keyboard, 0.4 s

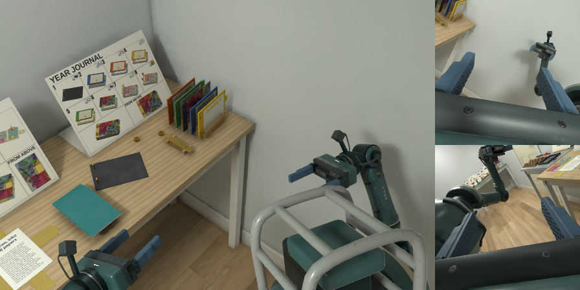R 221 819 729, -86 -1 -51, -48 35 81, 86. L -158 748 517, 53 14 84, 81 -39 -44, 84. Base. Camera 1071, 0 68 73, 100 0 0

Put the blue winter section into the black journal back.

R> a64 f19 w3 k10 q5 j1 x22 L> d29 r41 w9 k13 q6 l9 x25
